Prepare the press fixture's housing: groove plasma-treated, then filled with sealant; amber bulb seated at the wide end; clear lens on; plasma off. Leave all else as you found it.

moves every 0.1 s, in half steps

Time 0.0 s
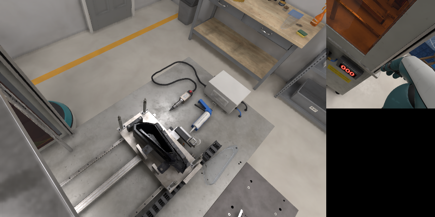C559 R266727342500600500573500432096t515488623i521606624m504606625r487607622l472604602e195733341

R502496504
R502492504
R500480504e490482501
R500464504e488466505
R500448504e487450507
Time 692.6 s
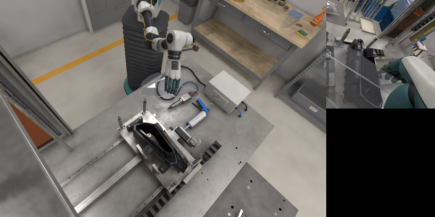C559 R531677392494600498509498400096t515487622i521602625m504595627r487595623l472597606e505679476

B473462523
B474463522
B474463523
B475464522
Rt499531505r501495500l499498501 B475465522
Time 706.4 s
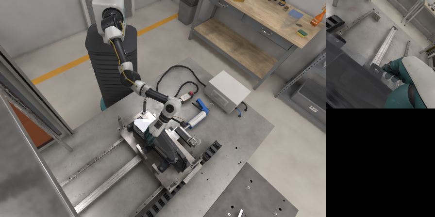C559 R515737343499600497431497428096t515485621i521605624m504597627r487597623l471598605e473701418

Rt504490493i500511494m500516495r500515496l500512493
Rt500495497i500511494l501511493
Rt501499499i501509495m500511495r500510495
Rt497502501i501506496r500506497l500505496
Rt497501501r500504498
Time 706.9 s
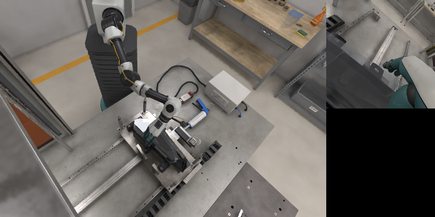C559 R515737343499600497431497428096t516478617i521614621m504614621r487613618l473607601e473701418

Rt498500500i500504497m500501499
Rt501500499i500504497
Ri500504497
Rt501500500i500504497
Rt502499500i500504497
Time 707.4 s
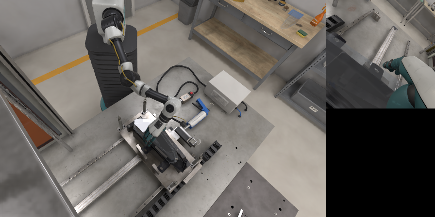C559 R515737343499600497431497428096t515479617i521614621m504615620r487616617l473608600e473701418

Ri500504497
R498484504t499500500i500504497
R498466504t499500500i500504497
R501444508i500504497
R509432517i501504497
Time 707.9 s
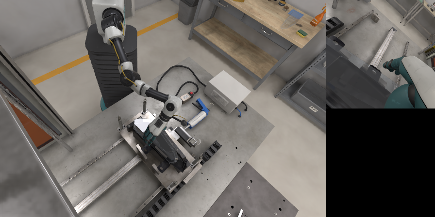C559 R516732343499600497431497428096t515479618i521614621m504615620r487616617l473608600e473699418

R519418530i501504497
R530408543i501504497
R528424541i500503497
R518456526
Rl499504497
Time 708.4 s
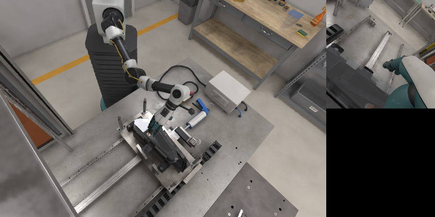C559 R522715350499600497431497428096t515479618i521614621m504615620r487616617l473608600e481696420

R496498502i500504497
Ri500504497
Rl499503497
Rt500501501i500500499m500499501r500498501l499501499
R513500517495494493500t500512506i500480505m500488505r500487505l500486509
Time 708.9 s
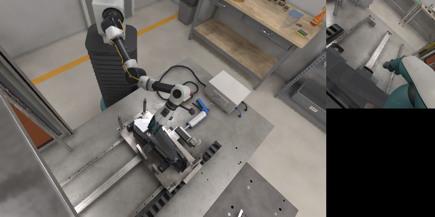C559 R521715350499600497431497428096t515479618i521613621m504615620r487615617l472610598e481696420

R535506539487482485500
R551512559482474478500t500512505i500487502m500488503r500489503l500490505
R556514567480472476500t500508502i500489500m500491501r500488501l500488503
R557518575484478472500t500508501i500489500m500487501r500488500l500487502
R561524584489482469500i500489500m500487500r500488500l499488501
